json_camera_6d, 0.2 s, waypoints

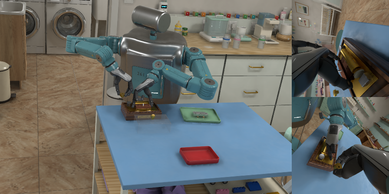R -116 -20 1919, -10 92 39, 99 12 -3, 19, tips 15 28 125, 23 61 126, 7 64 125. L -17 42 1981, 9 98 -18, 96 -3 29, 57, tips 16 0 125, 15 -100 126, 6 -44 74. Base. Camera 1680, 9 -92 -39
{"right": {"position": [-0.116, -0.020, 1.919], "rotation": [0.073, -0.383, 0.921, 0.993, 0.119, -0.029], "gripper": 0.019, "thumb": [0.015, 0.028, 0.125], "index": [0.023, 0.061, 0.126], "middle": [0.007, 0.064, 0.125]}, "left": {"position": [-0.017, 0.042, 1.981], "rotation": [-0.281, 0.194, 0.940, 0.956, -0.033, 0.293], "gripper": 0.057, "thumb": [0.016, 0.000, 0.125], "index": [0.015, -0.100, 0.126], "middle": [0.006, -0.044, 0.074]}, "base": [0.000, 0.000, 0.000]}

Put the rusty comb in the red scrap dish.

{"right": {"position": [-0.116, -0.020, 1.918], "rotation": [0.073, -0.383, 0.921, 0.993, 0.119, -0.029], "gripper": 0.004, "thumb": [0.015, 0.039, 0.122], "index": [0.022, 0.057, 0.124], "middle": [0.006, 0.057, 0.123]}, "left": {"position": [-0.017, 0.042, 1.981], "rotation": [-0.281, 0.194, 0.940, 0.956, -0.033, 0.293], "gripper": 0.050, "thumb": [0.016, -0.005, 0.126], "index": [0.015, -0.095, 0.127], "middle": [0.006, -0.044, 0.074]}, "base": [0.000, 0.000, 0.000]}
